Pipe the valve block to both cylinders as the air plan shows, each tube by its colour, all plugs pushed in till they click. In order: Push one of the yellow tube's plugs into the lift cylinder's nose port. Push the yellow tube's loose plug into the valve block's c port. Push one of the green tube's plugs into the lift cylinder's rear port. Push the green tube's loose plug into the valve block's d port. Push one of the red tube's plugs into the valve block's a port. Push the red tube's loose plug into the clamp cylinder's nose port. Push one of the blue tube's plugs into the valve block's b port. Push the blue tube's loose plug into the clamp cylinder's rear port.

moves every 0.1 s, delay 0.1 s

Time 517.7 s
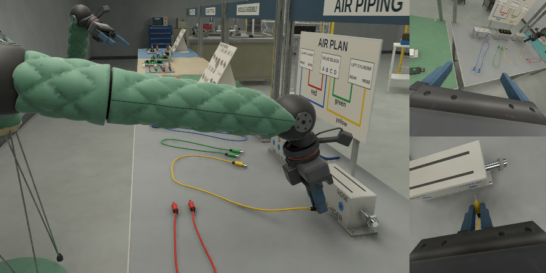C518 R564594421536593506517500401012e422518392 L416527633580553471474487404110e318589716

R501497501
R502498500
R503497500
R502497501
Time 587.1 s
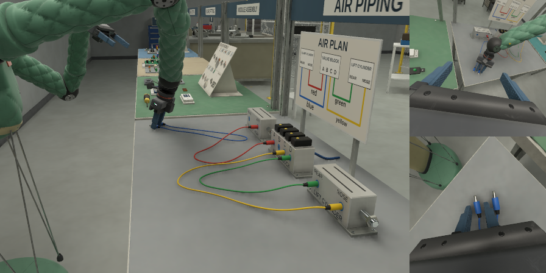C518 R452604599469594514540500591028e473477490 L416527633580553471474487404110e319588716

hold
hold
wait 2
R499496499
R499491499
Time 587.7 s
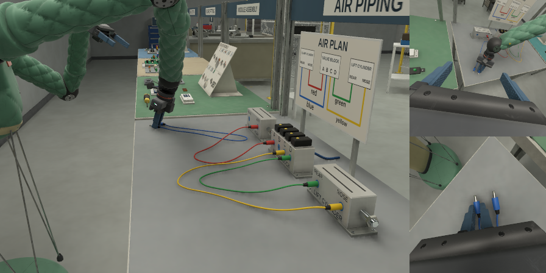C518 R452604599469594514540500591012e473477490 L416527633580553471474487404110e319588716

R503480497499501499500
R508467491499502498500
R516462483498507496500
R524465474495515492500
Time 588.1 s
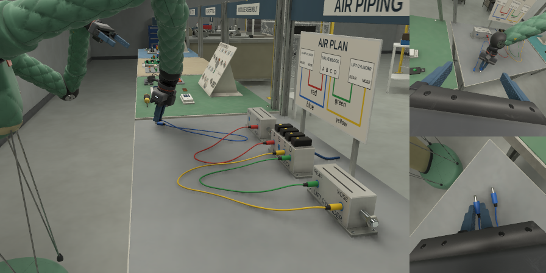C518 R455595596471595514543500590012e471472486 L416527633580553471474487404110e319588716

R532475466494523488500
R539486460494530485500e482470481
R544494455495535484500e486482476
R544498453497537484500e489493472
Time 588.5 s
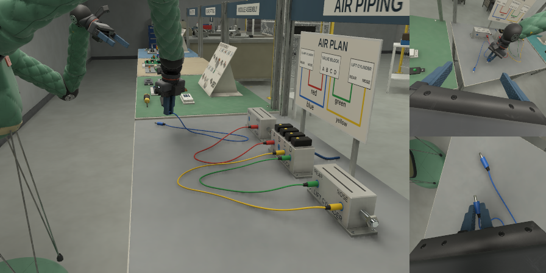C518 R469586582493599513572496569012e463457475 L416527633580553471474487404110e319588716

R544498452499538485500e491503467
R543499451502538486500e491506467
R543498451505538488500e491506468
R542498452507538490500e491509467
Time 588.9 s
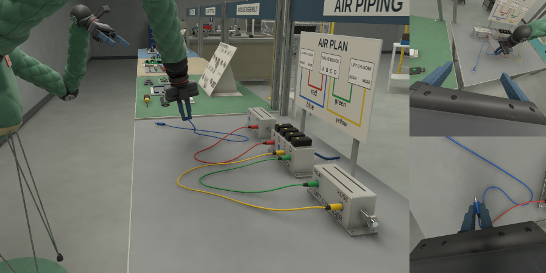C518 R489586561520597510596479520012e457455459 L416527633580553471474487404110e319588716

R540498454508537492500e492516466
R541498453510537494500
R542498453511536495500
R541499454511535497500
